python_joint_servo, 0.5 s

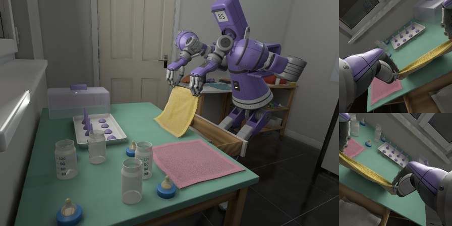R joints 138 5 -102 85 -107 75 -97, 568 98 972, -4 0 -100, 100 1 -4, 1, tips 17 43 122, 21 60 125, 3 59 125, -13 54 122. L joints 112 64 -68 105 67 -77 41, 568 291 972, -4 0 -100, -100 -1 4, 1, tips 16 -43 122, 20 -60 126, 5 -57 125, -12 -52 122. Torso joints 355. Base. Camera 1076 985 1142, -46 -84 -30, -89 46 7
right.servo_j([2.417, 0.085, -1.776, 1.479, -1.862, 1.313, -1.687])
right.gripper.move(0.001)
right.move_thumb(0.017, 0.043, 0.122)
right.move_index(0.021, 0.060, 0.125)
right.move_middle(0.003, 0.059, 0.125)
right.move_ring(-0.013, 0.054, 0.122)
left.servo_j([1.952, 1.121, -1.185, 1.835, 1.169, -1.349, 0.707])
left.gripper.move(0.001)
left.move_thumb(0.016, -0.043, 0.122)
left.move_index(0.020, -0.060, 0.126)
left.move_middle(0.005, -0.057, 0.125)
left.move_ring(-0.012, -0.052, 0.122)
torso.move(0.355)
base.move(0.000, 0.000, 0.000)

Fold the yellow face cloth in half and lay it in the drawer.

right.servo_j([2.466, 0.122, -1.731, 1.641, -1.799, 1.398, -1.596])
right.gripper.move(0.000)
right.move_thumb(0.019, 0.065, 0.111)
right.move_index(0.020, 0.043, 0.118)
right.move_middle(0.005, 0.051, 0.122)
right.move_ring(-0.013, 0.055, 0.122)
left.servo_j([1.965, 1.217, -1.141, 1.996, 1.251, -1.444, 0.761])
left.gripper.move(0.000)
left.move_thumb(0.019, -0.066, 0.110)
left.move_index(0.020, -0.041, 0.118)
left.move_middle(0.005, -0.048, 0.121)
left.move_ring(-0.012, -0.051, 0.122)
